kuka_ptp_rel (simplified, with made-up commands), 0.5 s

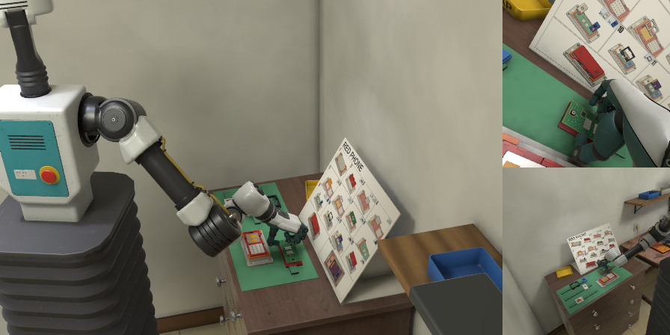R joints -28 41 97 -3 -65 94, 256 -536 19, 0 -1 -100, 31 -95 1, 31, tips 16 15 108, 16 79 108, 6 44 74, -10 40 66, -21 39 59. Torso joints 460. Base. Camera -1275 -688 1196, 85 14 -51, 13 -99 -5

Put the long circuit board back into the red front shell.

PTP_REL {A1 0.50, A2 -0.74, A3 -1.10, A4 -0.50, A5 0.75, A6 -0.40}
GRIP(31.6)
